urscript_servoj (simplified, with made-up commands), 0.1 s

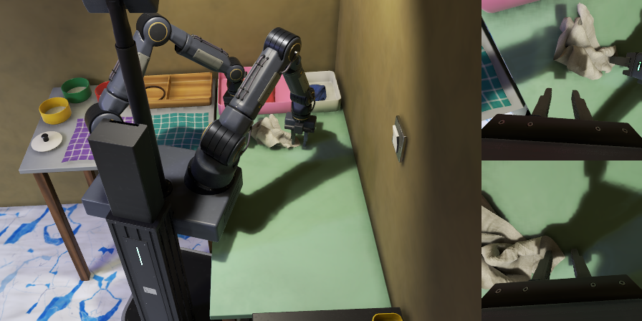R joints 12 46 -18 99 -8 29 -19, 444 -356 13, 0 3 -100, 4 -100 -3, 34. L joints -46 57 -1 89 -13 43 52, 388 -163 127, 2 -13 -99, -5 -99 13, 36. Torso joints 537. Base. Camera -1072 -673 1368, 69 25 -68, 29 -95 -6
right: servoj([0.2020, 0.8024, -0.3143, 1.7363, -0.1398, 0.5018, -0.3303])
right: rq_move(177)
left: servoj([-0.8063, 1.0009, -0.0176, 1.5468, -0.2207, 0.7468, 0.9157])
left: rq_move(172)
set_torso([0.537])
set_base([0.000, 0.000, 0.0000])

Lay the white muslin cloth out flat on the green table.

right: servoj([0.2061, 0.8077, -0.3094, 1.7349, -0.1368, 0.5002, -0.3322])
right: rq_move(184)
left: servoj([-0.8062, 1.0004, -0.0173, 1.5459, -0.2205, 0.7484, 0.9155])
set_base([0.000, 0.000, 0.0005])
